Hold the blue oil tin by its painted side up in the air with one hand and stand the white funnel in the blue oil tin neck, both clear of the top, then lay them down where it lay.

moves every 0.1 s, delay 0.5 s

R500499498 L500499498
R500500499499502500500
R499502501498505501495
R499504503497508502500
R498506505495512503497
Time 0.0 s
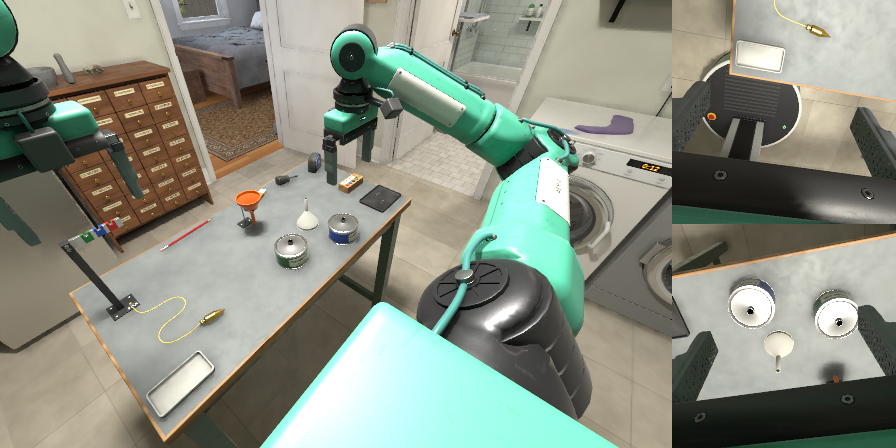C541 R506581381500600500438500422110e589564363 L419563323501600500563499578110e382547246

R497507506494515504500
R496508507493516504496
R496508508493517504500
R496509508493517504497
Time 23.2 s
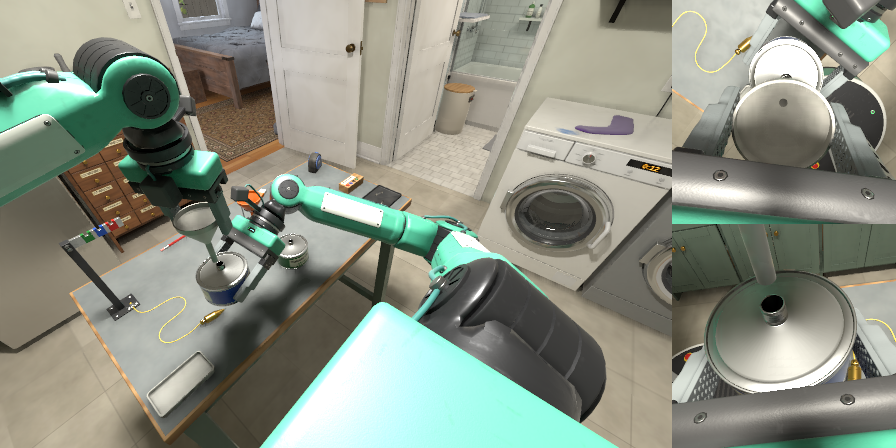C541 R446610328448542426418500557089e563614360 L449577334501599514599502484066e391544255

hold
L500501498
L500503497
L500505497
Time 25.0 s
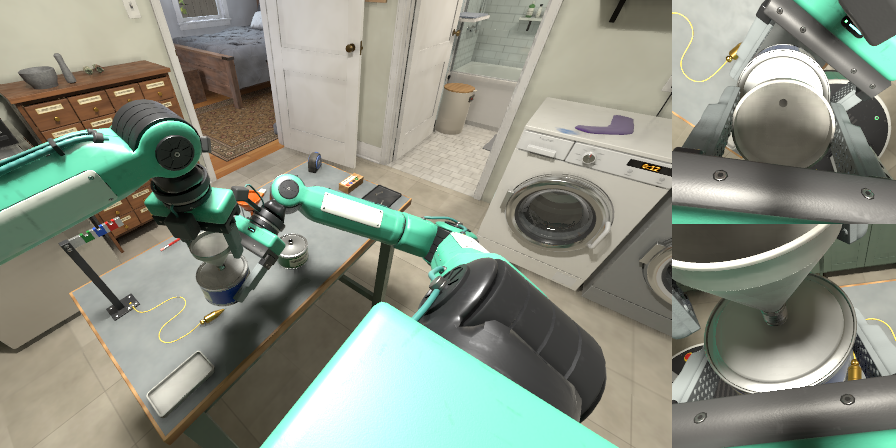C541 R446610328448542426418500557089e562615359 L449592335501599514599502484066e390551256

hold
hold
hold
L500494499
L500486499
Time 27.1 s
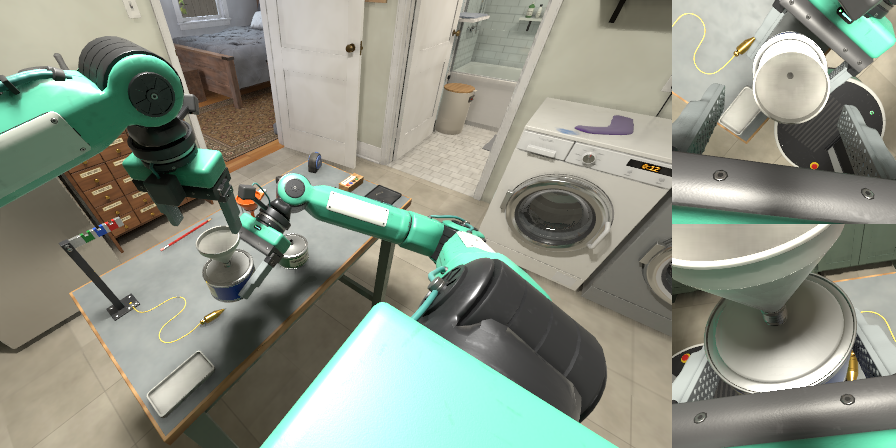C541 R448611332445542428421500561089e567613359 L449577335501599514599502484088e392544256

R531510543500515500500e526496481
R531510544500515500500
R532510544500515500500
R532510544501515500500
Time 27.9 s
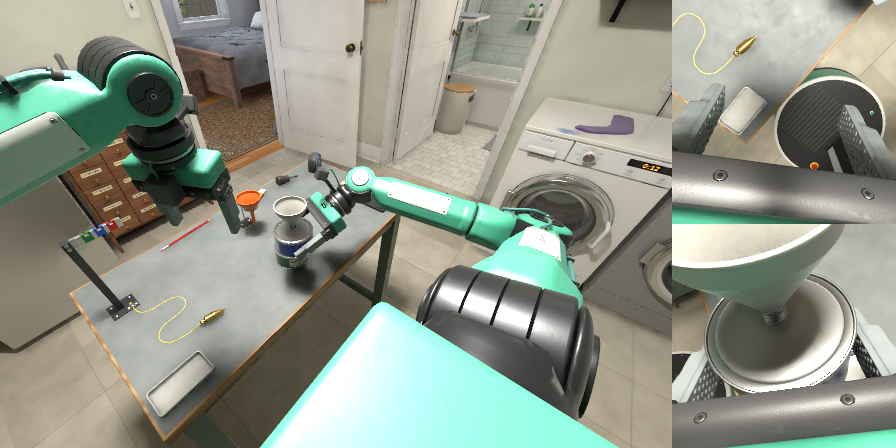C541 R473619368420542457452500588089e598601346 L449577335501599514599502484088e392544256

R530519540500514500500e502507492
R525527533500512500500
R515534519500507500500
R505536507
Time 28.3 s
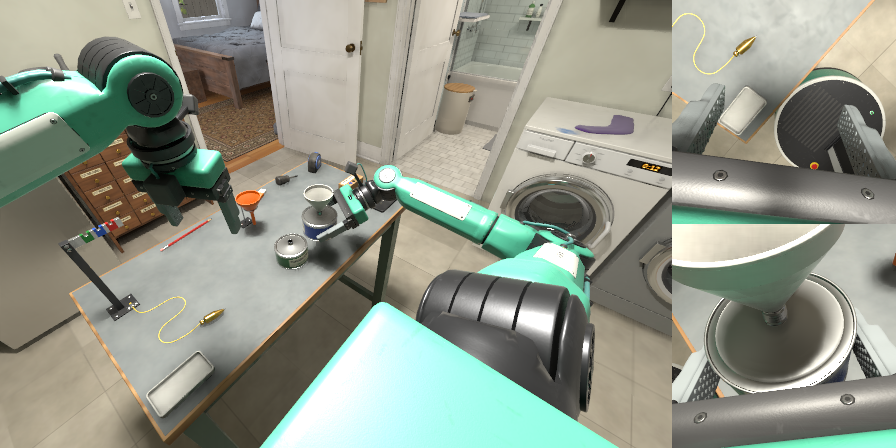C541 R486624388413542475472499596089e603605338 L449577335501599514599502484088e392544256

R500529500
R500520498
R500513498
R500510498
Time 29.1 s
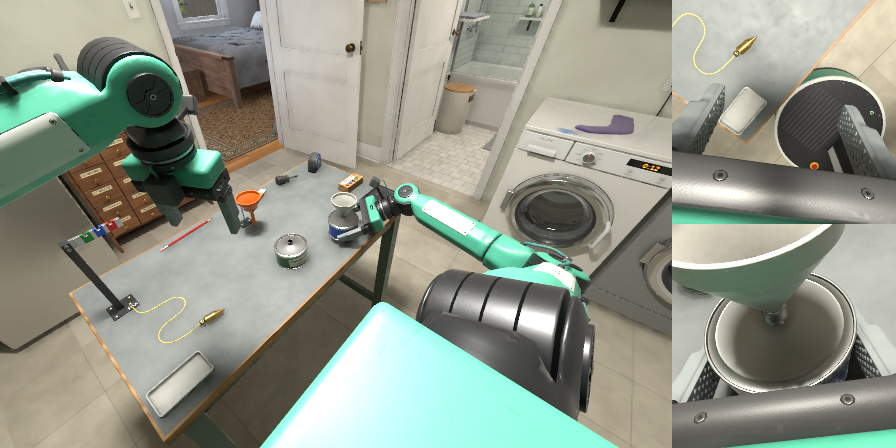C541 R500645407410542494493499600089e602613333 L449577334501599514599502484088e392544256

hold
R500499499
hold
R506497499
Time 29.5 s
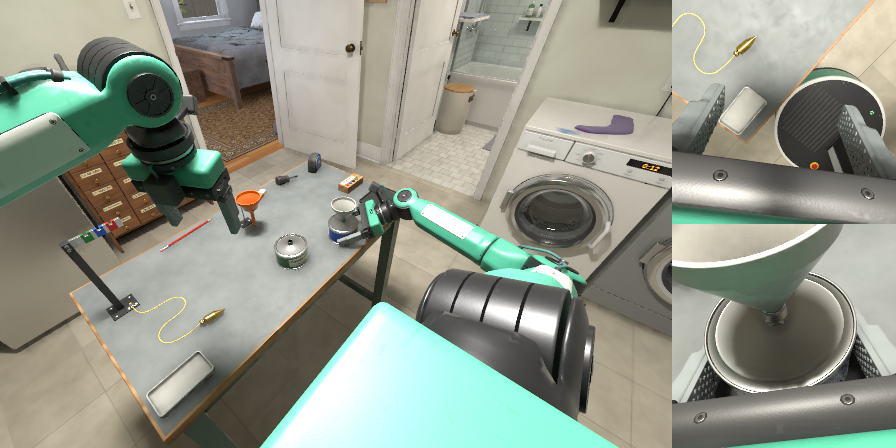C541 R500647407410542495494499600089e601615332 L449577335501599514599502484088e391544256

R515495499
R525490500
R533483501
R535477501
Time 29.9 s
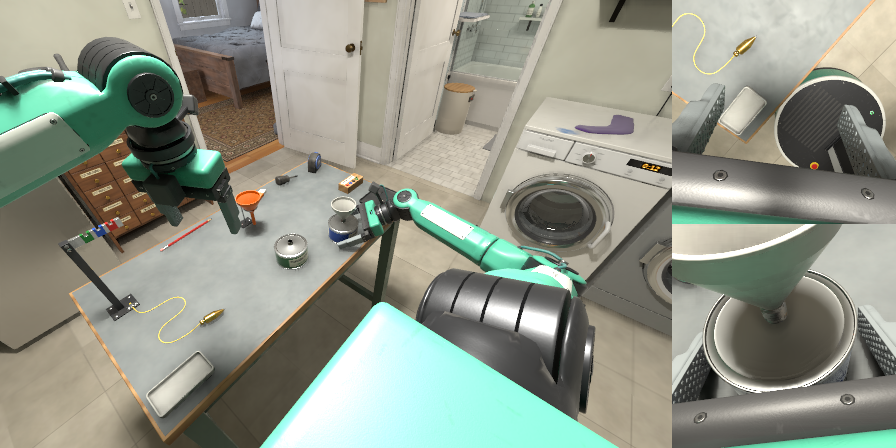C541 R500648407410542494494500600110e601615332 L449577335501599514599502484088e392544256

R532472500
R526473500
R519479500
R512486499
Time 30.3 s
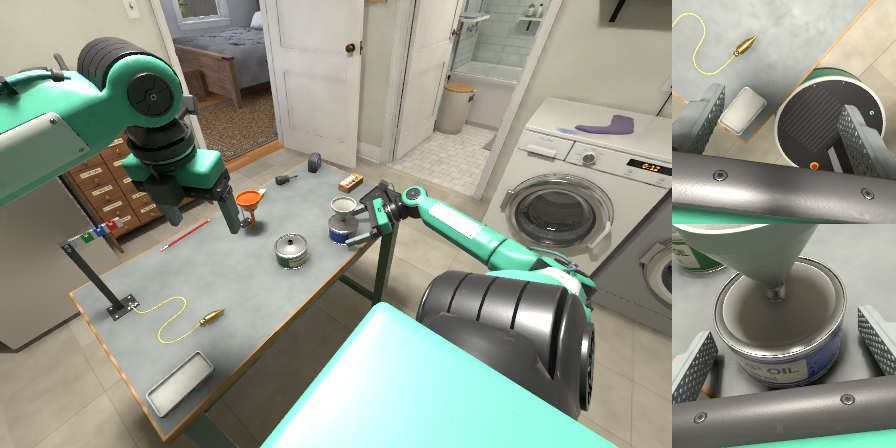C541 R507645407410542495494499600110e603614330 L449577335501599514599502484088e392544256

R505493499e503494501
R501497499e501496503
hold
hold
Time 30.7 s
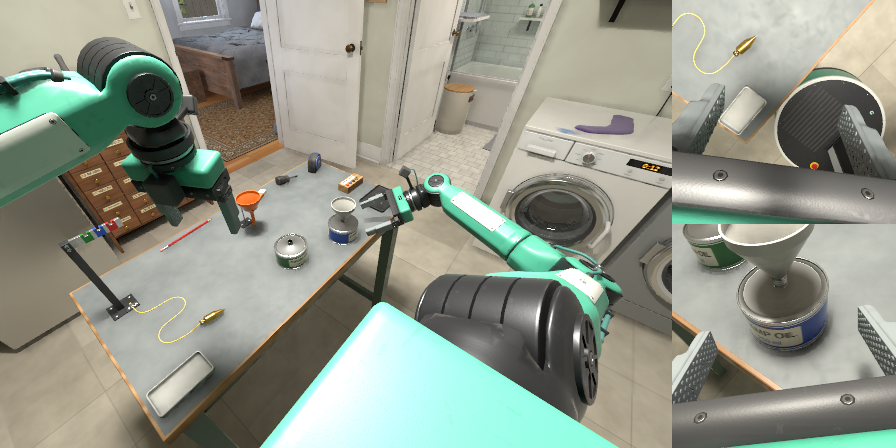C541 R520635408410542495494499600110e608610327 L449577335501599514599502484088e391544256

hold
hold
hold
hold
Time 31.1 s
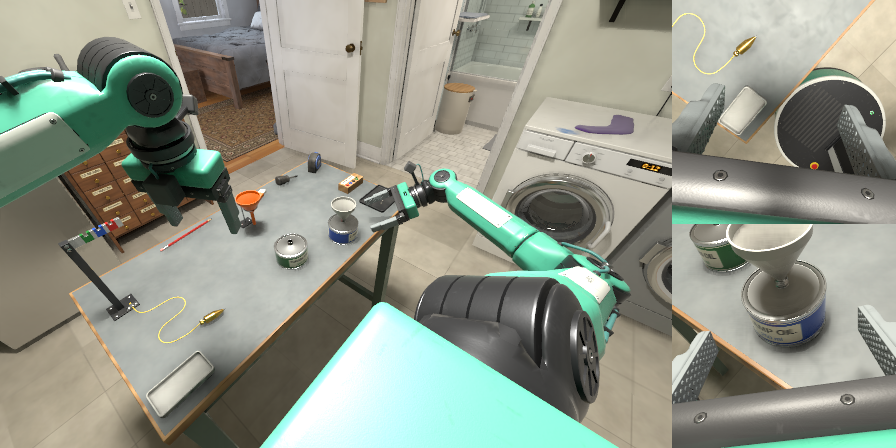C541 R522633408410542495494500600110e610608326 L449577335501599514599502484088e391544256

hold
hold
hold
hold
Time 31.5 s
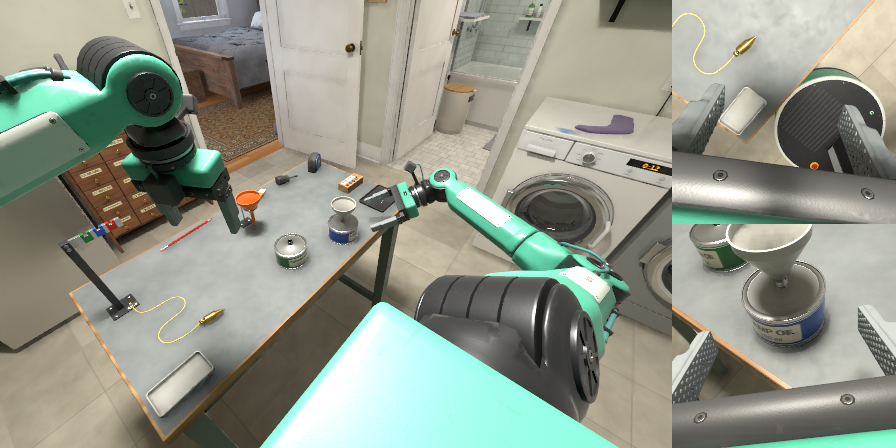C541 R522633408410542495494499600110e610608326 L449577335501599514599502484088e391544256

hold
hold
hold
hold
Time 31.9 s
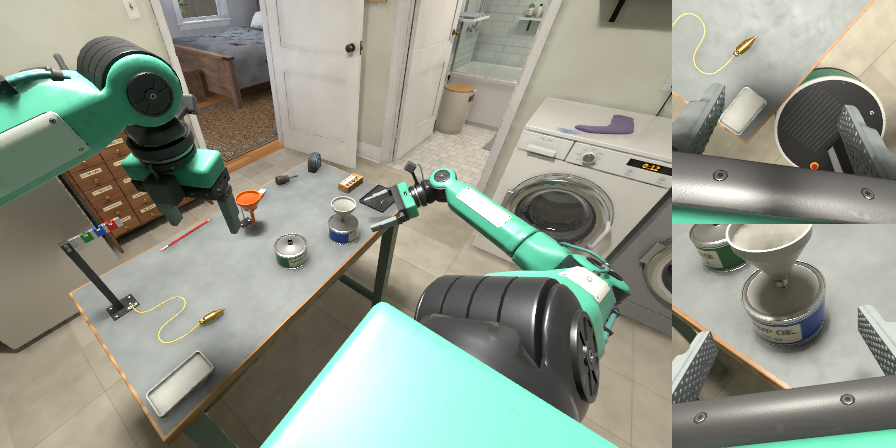C541 R522633408410542495494499600110e610608326 L449577335501599514599502484088e391544256

done
